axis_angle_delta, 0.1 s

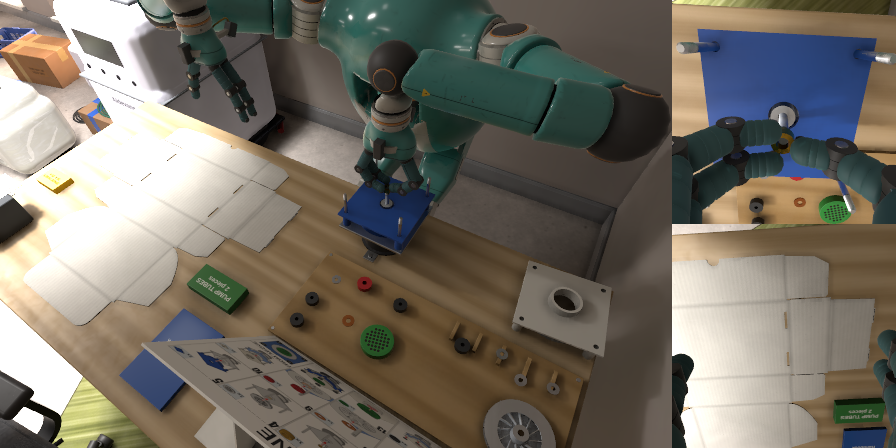R 439 -220 957, 0 0 -100, 0 100 0, 126, tips 0 -75 146, 12 74 147, -12 74 147. L 416 150 877, 0 0 -100, 0 100 0, 4, tips 0 13 130, 12 -10 131, -12 -8 131. Base. Camera 882 392 1406, -51 -40 -77, -55 83 -7

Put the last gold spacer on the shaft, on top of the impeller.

right position: 0.0 0.0 0.0
left position: 0.0 0.0 -0.1; gripper: 0.0; thumb: 0.0 -0.3 -0.2; index: 0.0 0.4 -0.2; middle: 0.0 0.0 0.0
base: 0.0 0.0 0.0
